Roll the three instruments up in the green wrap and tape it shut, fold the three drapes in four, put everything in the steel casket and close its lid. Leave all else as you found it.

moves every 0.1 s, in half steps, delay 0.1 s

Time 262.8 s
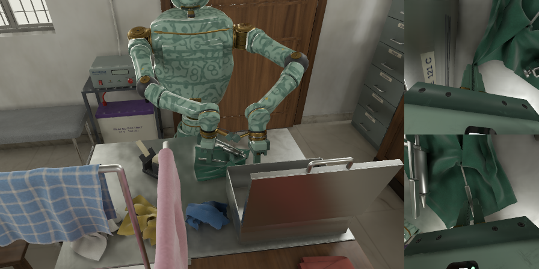C536 R499693463500600500482500402009e440629503 L544692445501594466496534594003e588613515

R486500504
R486500504
R488498504
R488498504
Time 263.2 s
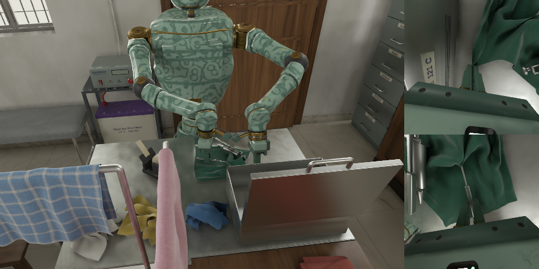C536 R496693464500600500482500402009e437629503 L544692445501594466496534594003e588613515

R490498501
hold
hold
hold
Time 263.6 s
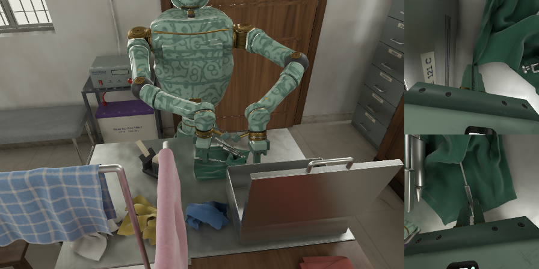C536 R495693464500600500482500402009e435629502 L544692445501594466496534594003e588613515

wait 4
R498498502
R496498503
R494498503
R494498503
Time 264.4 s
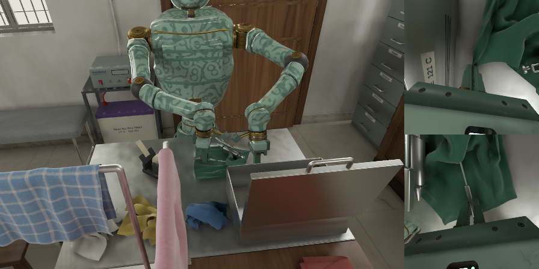C536 R495693464500600500481500402009e434629502 L544692445501594466496534594003e588613515

R492498503
R492498503
R494498503
R494498503
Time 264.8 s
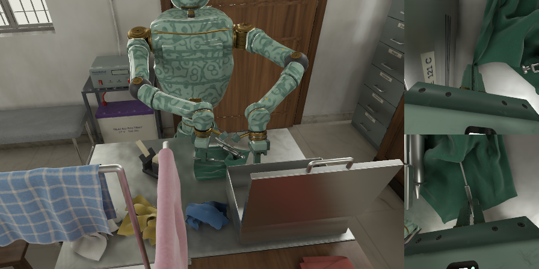C536 R494693465500600500482500402009e433629502 L544692445501594466496534594003e588613515

R492498503
R492498503
R492498503
hold
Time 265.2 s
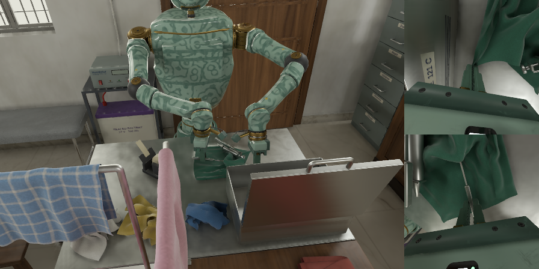C536 R493693465500600500482500402009e431629502 L543692445501594466496534594003e588613515

R492500503
R492500503
R492498503
R492498503
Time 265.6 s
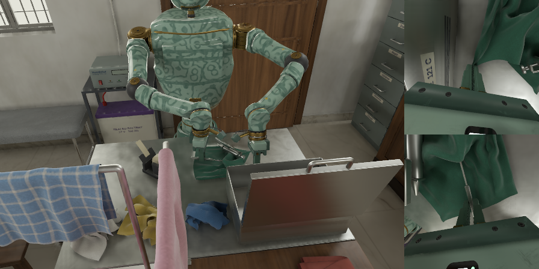C536 R492693465500600500481500402009e430629502 L543692445501594467496533594003e588613515

R490498503
R492498503
R492498501
R490498503
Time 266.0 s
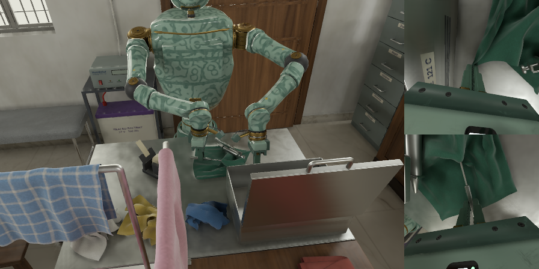C536 R491693466500600500481500402009e429629502 L543692445501594467496533594003e588613515

R490498503
R490500503
R492500503
R494498503
